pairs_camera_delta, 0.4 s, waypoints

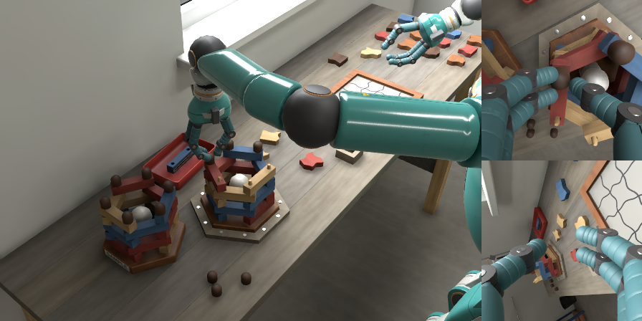R 390 -284 1459, -85 44 27, 51 63 59, 28, tips 0 -23 146, 12 22 147, -12 22 147. L -65 -20 1201, -2 76 65, 93 -23 30, 10, tips 0 16 147, 12 -12 146, -12 -11 145. Base. Camera 924, 0 -76 -65

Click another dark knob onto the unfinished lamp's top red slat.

R: position x=-1 y=-3 z=+0 rotation rx=+0.2 ry=-0.5 rz=-0.1 grip=-1 thumb thumb_x=+0 thumb_y=+1 thumb_z=+0 index index_x=+0 index_y=+0 index_z=+0 middle middle_x=+0 middle_y=+0 middle_z=+0 | L: position x=+43 y=-28 z=-3 rotation rx=-0.2 ry=+0.6 rz=-0.8 grip=+17 thumb thumb_x=+0 thumb_y=+5 thumb_z=-1 index index_x=+0 index_y=-11 index_z=+1 middle middle_x=+0 middle_y=-10 middle_z=+1 | base forward=+0 left=+0 turn_left=+0.0
